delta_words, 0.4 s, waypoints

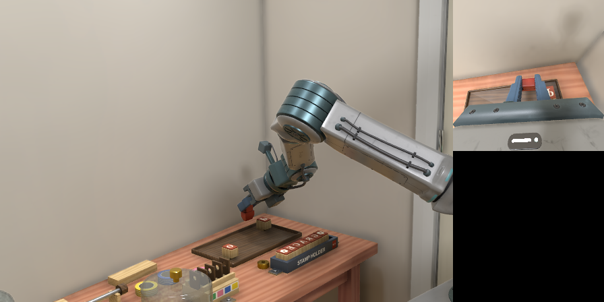R 31 605 1763, -53 63 57, 73 0 68, 23. Camera 686, -1 25 97, 100 3 0

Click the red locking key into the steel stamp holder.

R right 60 up 12 near 32 cw 29 close 23
